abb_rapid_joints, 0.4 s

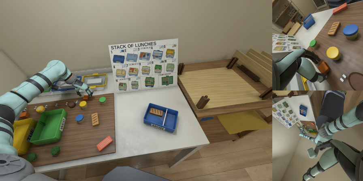R joints 142 135 -76 81 -60 152 -66, 139 -452 630, 38 83 41, -28 53 -80, 81, tips 13 -10 103, 18 89 104, 3 90 105. L joints 30 69 -20 75 127 -96 -48, 457 459 51, -5 16 -99, -26 95 17, 41, tips 13 -12 104, 20 -65 105, 6 -66 105. Torso joints 246. Base. Head 16 42. Camera 135 23 570, 63 21 -75, 28 -96 -3
T_ROB_R: MoveAbsJ [142.0,134.9,-75.6,80.6,-60.5,151.8,-65.7], vmax, fine, tool0;
T_ROB_R: g_MoveTo 80.6;
T_ROB_R: Set_thumb [12.6,-10.4,103.3];
T_ROB_R: Set_index [17.8,89.0,104.3];
T_ROB_R: Set_middle [3.4,89.6,105.3];
T_ROB_L: MoveAbsJ [29.6,68.7,-20.4,74.5,126.9,-95.9,-47.7], vmax, fine, tool0;
T_ROB_L: g_MoveTo 40.8;
T_ROB_L: Set_thumb [12.7,-12.4,104.5];
T_ROB_L: Set_index [20.3,-65.5,104.9];
T_ROB_L: Set_middle [5.6,-66.1,104.9];
Set_torso [246.0];
Set_base [0.0,0.0,0.0];
Set_head [16.1,41.7];

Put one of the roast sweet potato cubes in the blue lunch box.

T_ROB_L: MoveAbsJ [28.9,66.3,-20.7,72.6,124.3,-94.1,-50.1], vmax, fine, tool0;
T_ROB_L: g_MoveTo 40.9;
T_ROB_L: Set_thumb [12.8,-13.0,104.5];
T_ROB_L: Set_index [20.3,-65.7,104.9];
T_ROB_L: Set_middle [5.6,-66.2,104.9];
Set_base [0.2,0.1,0.0];
